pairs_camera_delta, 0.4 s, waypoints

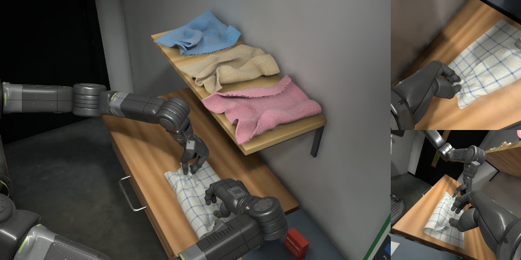R 49 197 1107, -27 49 83, -39 -85 37, 18, tips 15 30 124, 24 63 126, 7 63 125, -10 40 66, -21 39 59. L -21 120 1277, -31 78 54, -87 0 -49, 0, tips 17 -41 123, 24 -50 125, 7 -49 125, -11 -43 56, -22 -42 51. Base. Camera 1771, -1 -73 -68

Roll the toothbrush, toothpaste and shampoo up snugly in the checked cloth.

R: position x=-16 y=+2 z=-29 rotation rx=+0.4 ry=+6.6 rz=-3.6 grip=-1 thumb thumb_x=+0 thumb_y=+0 thumb_z=+0 index index_x=+0 index_y=+0 index_z=+0 middle middle_x=+0 middle_y=+0 middle_z=+0 ring ring_x=+0 ring_y=+0 ring_z=+0 little little_x=+0 little_y=+0 little_z=+0 | L: position x=+0 y=+0 z=+0 thumb thumb_x=+0 thumb_y=-17 thumb_z=-7 index index_x=-3 index_y=+8 index_z=-3 middle middle_x=-2 middle_y=+11 middle_z=-6 ring ring_x=+0 ring_y=+0 ring_z=+0 little little_x=+0 little_y=+0 little_z=+0 | base forward=+0 left=+0 turn_left=+0.0
